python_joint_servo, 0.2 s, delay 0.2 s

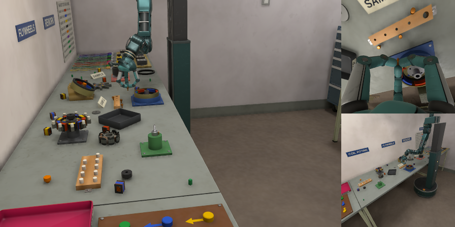R joints -77 17 92 -28 -76 -139, 236 426 869, 4 3 -100, -82 -57 -5, 6, tips 0 -12 136, 10 6 136, -10 6 136. Torso joints 727. Base. Camera 301 2089 1321, -16 -93 -34, -98 18 -2
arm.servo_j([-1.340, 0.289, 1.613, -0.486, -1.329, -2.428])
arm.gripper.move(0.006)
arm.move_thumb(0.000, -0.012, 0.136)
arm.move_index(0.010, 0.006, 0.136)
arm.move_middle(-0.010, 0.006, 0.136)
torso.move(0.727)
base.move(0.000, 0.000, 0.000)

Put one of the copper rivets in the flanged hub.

arm.servo_j([-1.528, 0.189, 1.728, -0.526, -1.340, -2.397])
arm.gripper.move(0.000)
arm.move_thumb(0.000, -0.008, 0.134)
arm.move_index(0.004, 0.003, 0.132)
arm.move_middle(-0.004, 0.003, 0.132)
